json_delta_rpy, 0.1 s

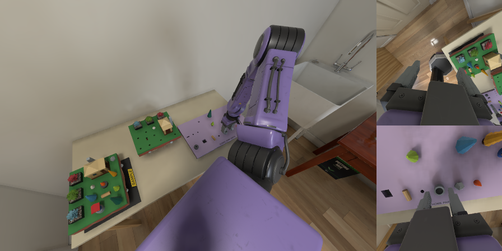R 256 -561 56, 0 0 -100, -28 -96 0, 44. L 400 390 342, 0 0 -100, 50 -87 0, 94. Base. Head -45 53. Camera 102 -53 719, 42 -43 -80, -71 -70 0

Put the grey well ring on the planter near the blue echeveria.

{"right": {"position": {"x": 0.2, "y": 0.0, "z": -6.0}}}
